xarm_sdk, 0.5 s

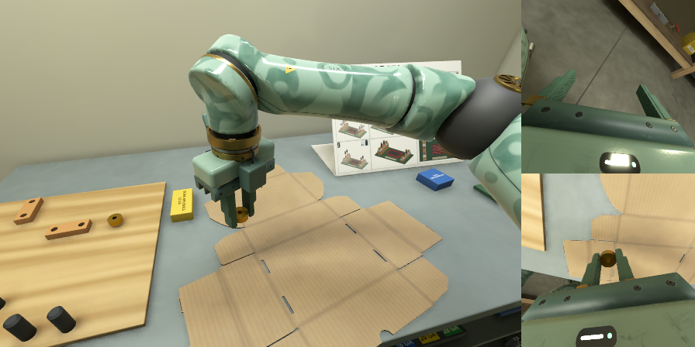R 508 -58 960, 1 0 -100, 50 -86 1, 26. L -113 357 383, -86 -8 -51, -27 91 31, 110. Base. Head -14 34. Camera 224 -22 1234, 80 -20 -56, -25 -97 0
right.set_servo_cartesian([507.6, -58.3, 960.3, 179.7, -0.5, 30.2])
right.set_gripper_position(204)
left.set_servo_cartesian([-112.7, 357.1, 383.3, 148.7, -53.5, -137.6])
left.set_gripper_position(850)
base.move(0.0, 0.0, 0.0)
head.move(-14.2, 34.3)

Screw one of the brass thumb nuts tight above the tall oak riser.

right.set_servo_cartesian([483.6, -217.0, 960.5, 179.6, 0.0, 30.1])
right.set_gripper_position(3)
left.set_servo_cartesian([-112.6, 357.2, 383.3, 148.7, -53.5, -137.6])
